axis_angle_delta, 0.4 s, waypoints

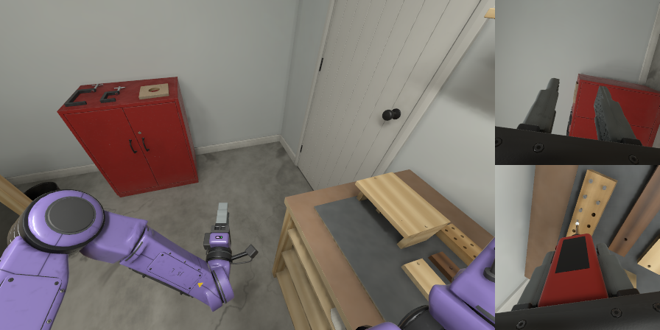R 144 -734 212, 22 -30 -93, -47 80 -37, 46. L 490 -46 127, 96 -26 2, 2 0 -100, 44. Base. Head -15 43. Camera 130 -24 656, 70 -19 -68, -27 -96 0

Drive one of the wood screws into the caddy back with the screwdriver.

right position: 0.1 -0.1 -0.3; rotation: -0.44 -0.82 0.37 0.1; gripper: 3.6
left position: 0.0 0.1 0.0
base: 0.0 0.0 0.0
